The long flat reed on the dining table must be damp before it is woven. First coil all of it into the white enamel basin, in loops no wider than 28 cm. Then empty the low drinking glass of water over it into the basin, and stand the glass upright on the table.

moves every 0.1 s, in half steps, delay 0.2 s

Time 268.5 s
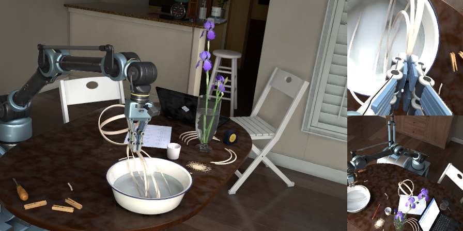C520 R477652576493599489410489459003

R476568474497496526500
R482562482494498525500
R488556490493498521500
R492552493493500521500
R495550494492500520500
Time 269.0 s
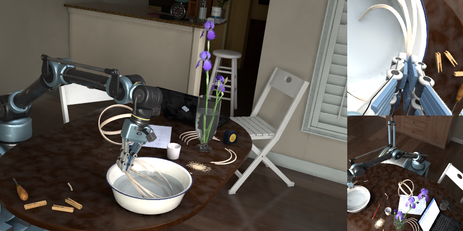C520 R471668571472595486415469457003

R497550495491500518500
R498550496490500516500
R499550498492500515500
R502542499495500512500
R502530499497500508500
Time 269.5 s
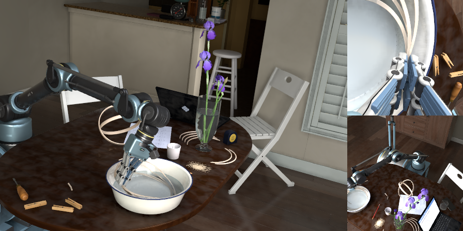C520 R470681570459588479421453460003

R500516500
hold
R499500498
hold
hold
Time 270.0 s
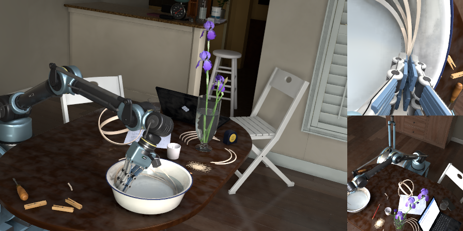C520 R470685570455587477423450461003

R499500498500500500527
hold
hold
hold
hold
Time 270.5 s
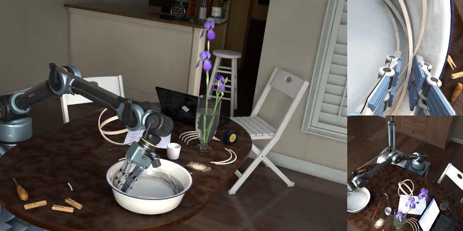C520 R471685570455587477423450461029

hold
R501496497
R504486500
R511474504
R517466507
